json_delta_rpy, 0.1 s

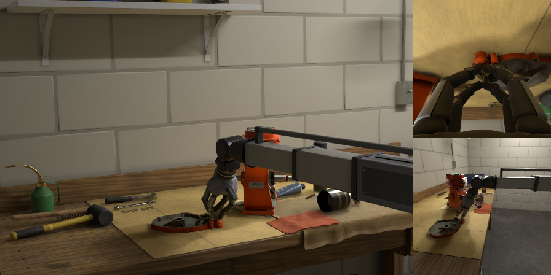R 795 -594 47, 32 -32 -89, 72 70 1, 1, tips 18 -8 146, 18 9 146, -18 6 146, -18 -6 146. Camera 245 1074 531, 32 -94 -14, -95 -32 -2

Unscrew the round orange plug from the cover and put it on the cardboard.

{"arm": {"position": {"x": 1.2, "y": 2.2, "z": 0.2}, "rotation": {"roll": 0.1, "pitch": -0.1, "yaw": 10.9}, "grip": 0.00}}
